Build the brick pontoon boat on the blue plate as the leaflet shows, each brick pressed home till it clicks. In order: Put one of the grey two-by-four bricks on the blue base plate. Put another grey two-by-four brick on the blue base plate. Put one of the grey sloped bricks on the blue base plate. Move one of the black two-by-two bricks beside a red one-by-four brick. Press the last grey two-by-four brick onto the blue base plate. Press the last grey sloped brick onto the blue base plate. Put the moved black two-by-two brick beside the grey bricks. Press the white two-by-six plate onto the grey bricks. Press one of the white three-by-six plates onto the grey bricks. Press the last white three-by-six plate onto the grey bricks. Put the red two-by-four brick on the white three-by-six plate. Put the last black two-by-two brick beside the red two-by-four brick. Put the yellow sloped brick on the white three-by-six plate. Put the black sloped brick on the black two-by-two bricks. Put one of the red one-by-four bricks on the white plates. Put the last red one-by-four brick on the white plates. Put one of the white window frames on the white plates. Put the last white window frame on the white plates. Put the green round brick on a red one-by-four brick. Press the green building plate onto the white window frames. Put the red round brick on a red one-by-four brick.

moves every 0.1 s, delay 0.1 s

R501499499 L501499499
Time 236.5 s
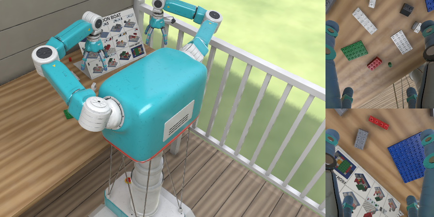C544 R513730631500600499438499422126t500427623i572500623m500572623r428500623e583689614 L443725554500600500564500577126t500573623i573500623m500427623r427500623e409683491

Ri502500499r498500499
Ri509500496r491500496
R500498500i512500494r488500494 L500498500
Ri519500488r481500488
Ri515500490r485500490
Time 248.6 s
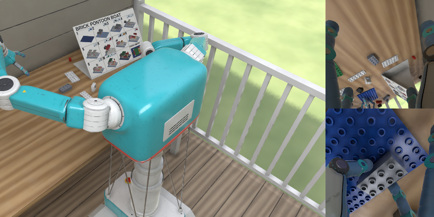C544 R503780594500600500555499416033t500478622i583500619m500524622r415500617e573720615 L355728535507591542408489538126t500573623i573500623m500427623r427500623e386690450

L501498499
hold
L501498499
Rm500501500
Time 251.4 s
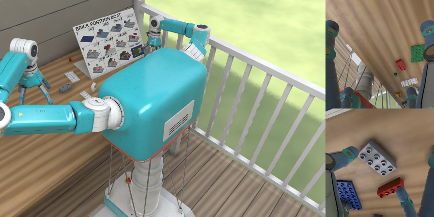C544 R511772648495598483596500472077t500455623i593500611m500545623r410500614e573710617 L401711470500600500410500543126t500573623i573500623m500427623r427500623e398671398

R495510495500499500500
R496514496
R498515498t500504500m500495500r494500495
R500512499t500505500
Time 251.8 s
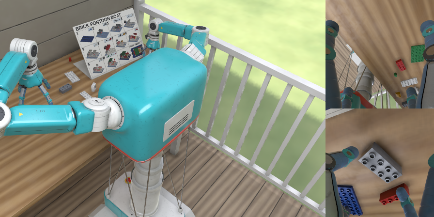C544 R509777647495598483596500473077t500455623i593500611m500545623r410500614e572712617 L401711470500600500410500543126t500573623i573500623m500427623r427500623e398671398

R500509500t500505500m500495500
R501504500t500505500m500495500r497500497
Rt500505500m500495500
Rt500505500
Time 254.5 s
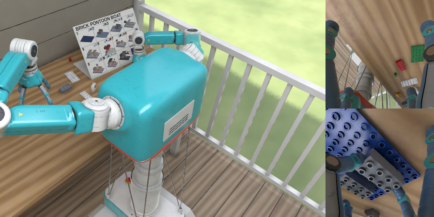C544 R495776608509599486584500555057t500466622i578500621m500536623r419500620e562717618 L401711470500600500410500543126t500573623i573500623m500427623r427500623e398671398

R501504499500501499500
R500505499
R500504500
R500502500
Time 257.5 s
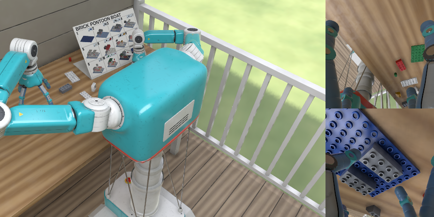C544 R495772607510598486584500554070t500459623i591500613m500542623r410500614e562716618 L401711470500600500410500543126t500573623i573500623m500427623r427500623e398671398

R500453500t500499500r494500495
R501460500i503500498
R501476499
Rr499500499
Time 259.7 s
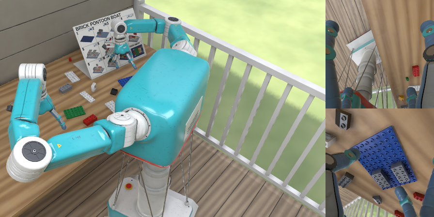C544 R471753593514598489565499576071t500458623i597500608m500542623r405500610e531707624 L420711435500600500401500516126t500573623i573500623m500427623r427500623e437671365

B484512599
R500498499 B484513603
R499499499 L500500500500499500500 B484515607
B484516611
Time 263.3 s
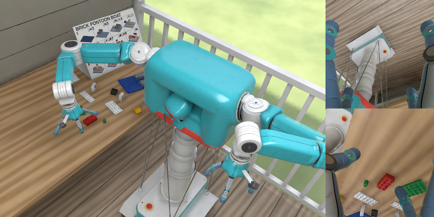C544 R436754484515598510446499584071t500458623i597500608m500542623r405500610e426707555 L574711390500600500457500410126t500573623i573500623m500427623r427500623e644671387

R501498501 B473550459
L500499500 B470548452
L500499501 B467546447
R500499501 B465543444
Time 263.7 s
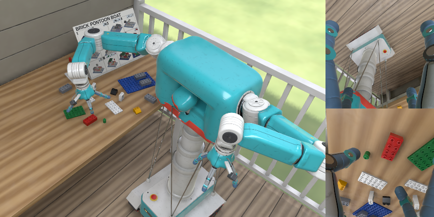C544 R444753513516598508460499592071t500458623i597500608m500542623r405500610e443707581 L565711397500600500443500418126t500573623i573500623m500427623r427500623e635671383

B463540443
L499499500 B460538440
B459535440
B459531444
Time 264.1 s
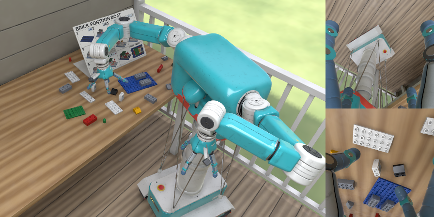C544 R462754550518598504483499599071t500458623i597500608m500542623r405500610e477707616 L552711410500600500425500433126t500573623i573500623m500427623r427500623e617671380

B461527447
B463524449
B466522454
L501499500 B469519461
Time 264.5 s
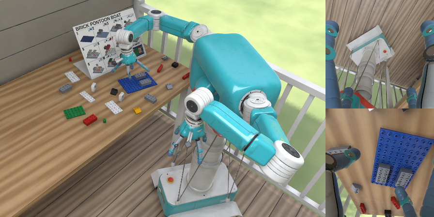C544 R488753581518598500505499600071t500458623i597500608m500542623r405500610e516707642 L545711424500600500413500451126t500573623i573500623m500427623r427500623e602671381

B473516469
B477514477
B482513485
R499499500 B487511494
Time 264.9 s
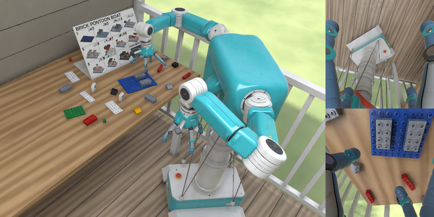C544 R509753599517598497520499598071t500458623i597500608m500542623r405500610e547707655 L542711436500600500406500465126t500573623i573500623m500427623r427500623e591671384

B491511501
hold
hold
hold
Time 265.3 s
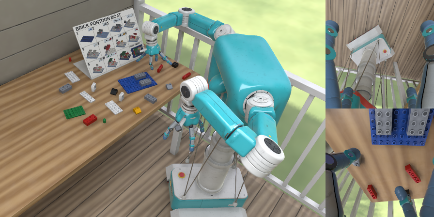C544 R515753601517598497522499597071t500458623i597500608m500542623r405500610e554707657 L544711437500600500405500468126t500573623i573500623m500427623r427500623e591671384

hold
hold
hold
hold
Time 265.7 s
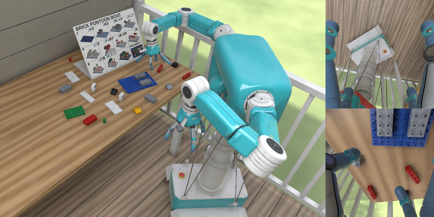C544 R514753601518598497522499598071t500458623i597500608m500542623r405500610e553707657 L544711437500600500406500467126t500573623i573500623m500427623r427500623e592671384

R500502489500505500500 B500500500
R500506477500510500500
R498509464500512500500
R497512456499512500500t500504500m500496500
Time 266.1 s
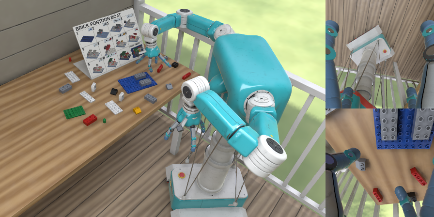C544 R514755596517598496529499596071t500458623i597500608m500542623r405500610e551709654 L544711437500600500406500467126t500573623i573500623m500427623r427500623e592671384

R497514451499512500500t500512500m500488500
R498516450500511500500
R498518452500511500500t500503500m500494500r499500499
R498520458499512500500t500513496i498500502m500481494r501500500
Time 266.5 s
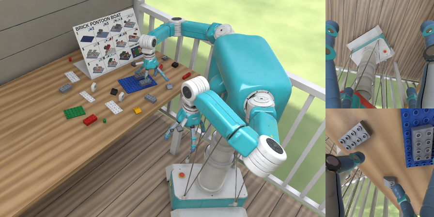C544 R512761576517598492545499589054t500467623i597500608m500534623r405500610e541717642 L544711437500600500406500467126t500573623i573500623m500427623r427500623e592671384

R499521473499511501500t500502500i499500500m500498500r499500499
R500520488500509501500t500511497i498500501m500486496r500500499
R501512496500505500500t500497502i501500499m500506503r497500497
Ri503500497
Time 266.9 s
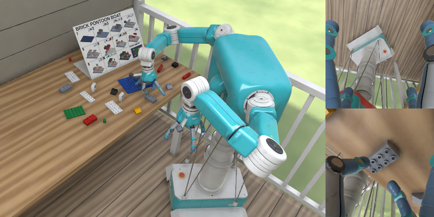C544 R512771563515598489559500581037t500474622i594500611m500524621r407500612e537724633 L544711437500600500406500467126t500573623i573500623m500427623r427500623e592671384

Ri503500497r494500495
Ri503500497
R501500500i502500498r497500497
R504505499i502500498r498500498
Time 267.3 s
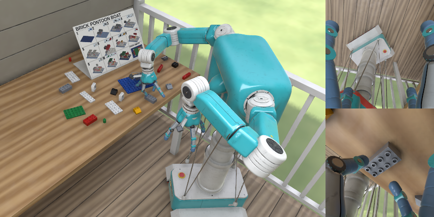C544 R512772563516598489560499580045t500471623i593500612m500529623r404500609e537725632 L544711437500600500406500467126t500573623i573500623m500427623r427500623e592671384

R508510497499500501500
R507513498i502500498r497500497
R503514499500499500500t500504500i505500496m500496500r498500498
R502513499t500505500m500495500
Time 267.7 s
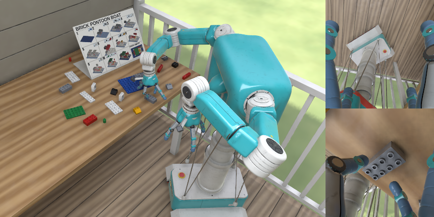C544 R514777562515598488560501580045t500471623i591500613m500529623r406500610e539728633 L544711437500600500406500467126t500573623i573500623m500427623r427500623e592671384

R501509500500500500500t500505500m500495500
R500504501t500505500m500495500
Rt500505500m500495500
R501499500t500505500m500495500
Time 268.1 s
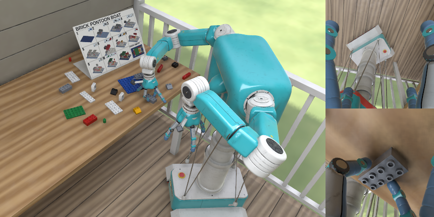C544 R514781562515598488560500580034t500477623i596500609m500524623r406500611e539729632 L544711437500600500406500467126t500573623i573500623m500427623r427500623e592671384

Rt500505500m500494500
R501499500t500502499m500496498
Rt500505497i499500501m500491496r499500499
Rt500509495i496500503m500487493r502500502
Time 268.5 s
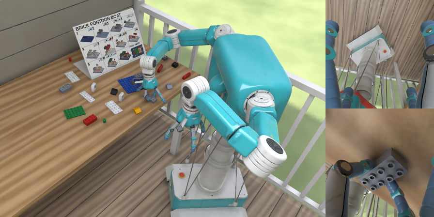C544 R514781562515598488560500580029t500480624i596500609m500521624r406500611e540729632 L544711437500600500406500467126t500573623i573500623m500427623r427500623e592671384

Ri493500506m500487494r505500504
R500497500t500512494m500483492r505500504
R500487500t500520489i495500504m500472484
R499476501500498500500t500526483m500464474r503500502
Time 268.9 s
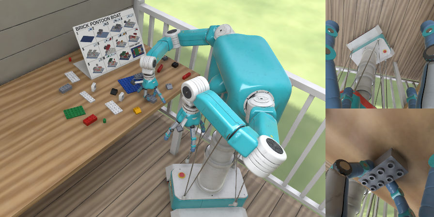C544 R514780562515598488560500580026t500481623i590500614m500520623r411500614e539729632 L544711437500600500406500467126t500573623i573500623m500427623r427500623e592671384

R495472506500489500500t500526483i497500502m500464473r503500502
R490474511500479500500t500526483i497500502m500464473r503500502
R483480516500474500500r504500502
R480487519500472500500i497500502r504500502
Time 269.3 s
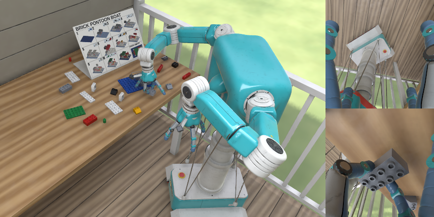C544 R511769565517598492541501591025t500482622i586500617m500520622r414500617e537723633 L544711437500600500406500467126t500573623i573500623m500427623r427500623e592671384

R479492521500471500500r504500502
R479495522500471500500r505500503
R478498522500472500500
R478500522500472501500
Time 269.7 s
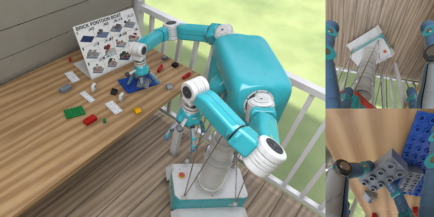C544 R501767574519598499500501600025t500482622i584500618m500520622r420500620e535717633 L544711437500600500406500467126t500573623i573500623m500427623r427500623e592671384

R478502522500471501500
R480505521500472500500
R485509515500475500500
R491513509500480500500
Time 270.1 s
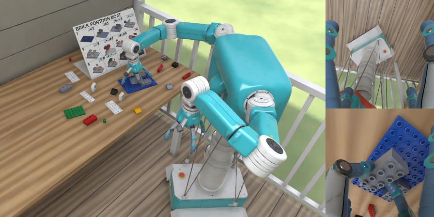C544 R492769584517598506459501591025t500482622i583500619m500520622r422500621e533714632 L544711437500600500406500467126t500573623i573500623m500427623r427500623e592671384

R497509504500488500500
hold
hold
hold
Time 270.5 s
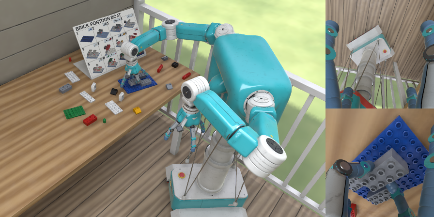C544 R490772585516598509446501584025t500482622i583500619m500520622r422500621e533715631 L544711437500600500406500467126t500573623i573500623m500427623r427500623e592671384

R502502501500500501500
R504505501501500502500
R504507501
R502507500
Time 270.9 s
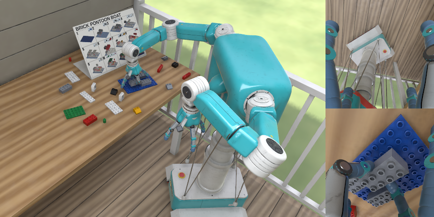C544 R491775586515598510446500584025t500482622i583500619m500520622r422500621e534716632 L544711437500600500406500467126t500573623i573500623m500427623r427500623e592671384

R501508500
R501508500
R502506501
R502504501500499500500
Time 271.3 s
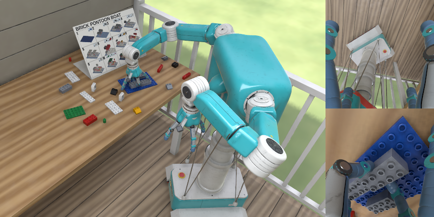C544 R491778586515598510446500584025t500482622i583500619m500520622r422500621e534717632 L544711437500600500406500467126t500573623i573500623m500427623r427500623e592671384

hold
R500500500
hold
hold
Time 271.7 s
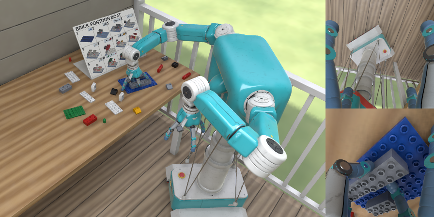C544 R491779586515598510446500584025t500482622i583500619m500520622r422500621e534717632 L544711437500600500406500467126t500573623i573500623m500427623r427500623e592671384

R501503500
R501506500
R501509500
R501511501
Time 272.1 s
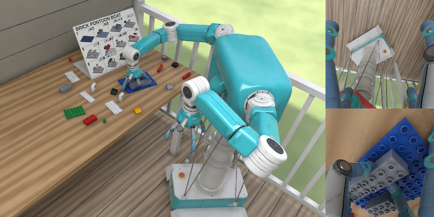C544 R491779586514599510446500584025t500482622i583500619m500520622r422500621e534718632 L544711437500600500406500467126t500573623i573500623m500427623r427500623e592671384

R501514501
R501516501
hold
R502513501
